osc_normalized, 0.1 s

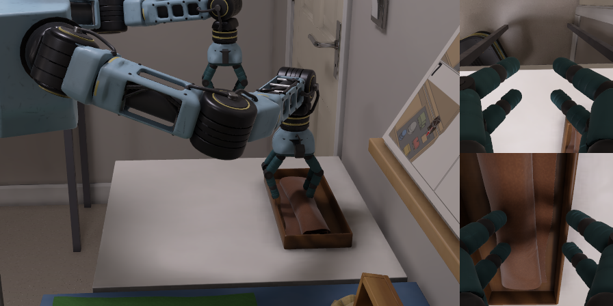R 521 -210 54, 0 0 -100, -94 35 0, 54, tips 19 -35 131, 19 35 131, -19 35 131, -19 -35 131. L 539 165 145, 0 0 -100, 93 -38 0, 30, tips 19 23 131, 19 -23 131, -19 -23 131, -19 23 131. Base. Camera -171 -1397 678, 39 84 -37, 91 -42 1

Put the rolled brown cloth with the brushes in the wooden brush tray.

[-0.038, 0.016, 0.035, 0.000, 0.000, 0.000, 0.02, 0.000, 0.000, 0.000, 0.000, 0.000, 0.000, 0.000, 0.000, 0.000, 0.000, 0.000, 0.000, 0.000, 0.000, 0.000, 0.000, 0.000, 0.000, 0.45, 0.000, 0.000, 0.000, 0.000, 0.000, 0.000, 0.000, 0.000, 0.000, 0.000, 0.000, 0.000, 0.000, 0.000, 0.000]
